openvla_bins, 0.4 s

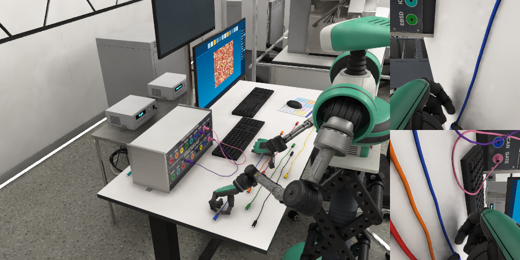R 353 123 1874, 33 31 89, -91 -15 39, 8, tips 18 31 106, 18 64 108, 6 43 75, -10 40 66, -22 39 60. L 96 346 1495, -29 94 -18, 87 18 -46, 9, tips 18 -30 107, 18 -64 108, 6 -43 74, -10 -40 66, -22 -39 59. Base. Camera 1031, -6 -88 -48

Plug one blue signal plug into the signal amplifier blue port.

128 131 129 129 129 128 20 128 129 128 128 126 128 128 128 128 128 128 128 128 128 128 128 130 129 128 128 128 21 128 127 128 128 130 128 128 128 128 128 128 128 128 128 128 128 128 128
